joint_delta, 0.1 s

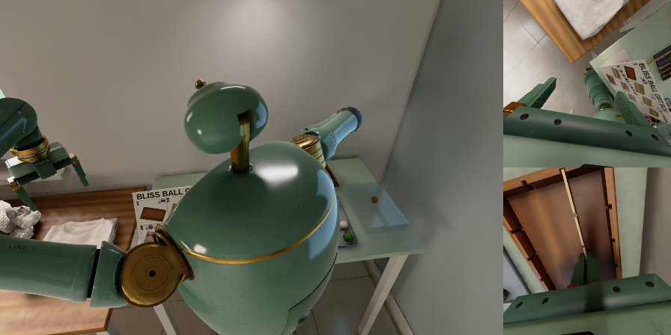R joints 71 89 -108 75 -93 58 -85, 280 -648 34, 1 0 -100, 79 -62 0, 2. L joints 137 51 -112 101 160 -121 88, 425 277 433, 0 0 -100, 0 -100 0, 110. Torso joints 415. Base. Camera -295 303 891, 56 -56 -61, -72 -69 -3

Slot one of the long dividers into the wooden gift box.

R500499500499501500500518
